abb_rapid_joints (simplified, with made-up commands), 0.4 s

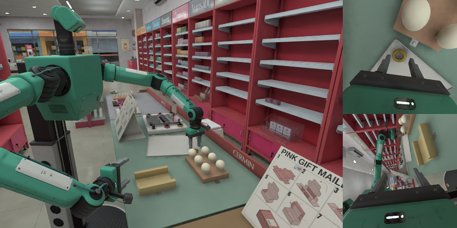R joints 54 86 -98 105 3 56 -46, 412 -351 182, 22 96 -16, 0 -16 -99, 74. L joints 77 22 -106 67 86 -67 -5, 685 143 46, 0 0 -100, -79 -61 0, 53. Torso joints 753. Base. Camera 646 -1005 618, -8 95 -30, 100 8 -2
T_ROB_R: MoveAbsJ [54.1,86.3,-97.6,104.9,2.9,56.0,-46.2], v10, fine, tool0;
T_ROB_R: g_MoveTo 74.2;
T_ROB_L: MoveAbsJ [77.1,21.8,-105.6,67.0,86.3,-66.8,-4.7], v10, fine, tool0;
T_ROB_L: g_MoveTo 52.8;
Set_torso [753.4];
Set_base [0.0,0.0,0.0];

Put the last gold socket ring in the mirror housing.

T_ROB_R: MoveAbsJ [54.1,86.3,-97.6,104.8,2.9,56.1,-46.3], v10, fine, tool0;
T_ROB_L: MoveAbsJ [76.7,21.7,-105.6,66.8,85.9,-66.3,-4.8], v20, fine, tool0;
Set_base [-0.1,0.1,0.0];
